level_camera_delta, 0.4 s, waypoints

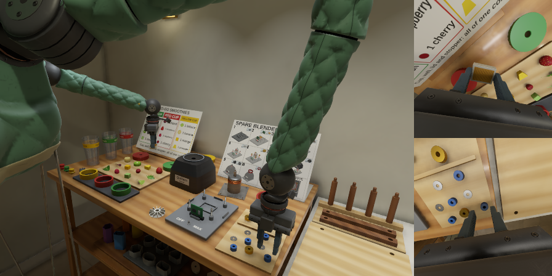R 185 470 553, 0 100 0, 83 0 -56, 33. L -282 421 1269, 0 100 0, 7 0 -100, 49. Base. Camera 524, 1 28 96, 100 -3 0

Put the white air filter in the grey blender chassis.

R501500500500500500500 L543444432500485500497 B500500500
